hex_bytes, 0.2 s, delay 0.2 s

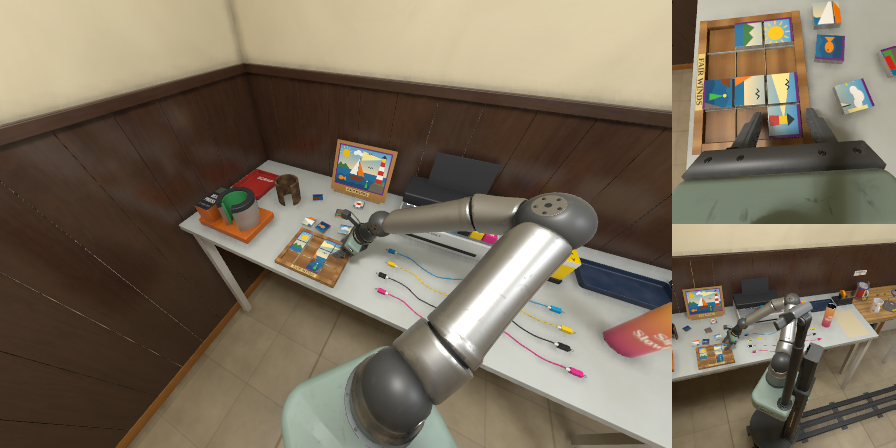R 16 646 519, -52 81 25, 44 0 90, 63. Base. Head -21 45. Camera 678, 0 71 71, 100 0 0

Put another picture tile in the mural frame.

8A98A774278C8008A26D4800800800800800
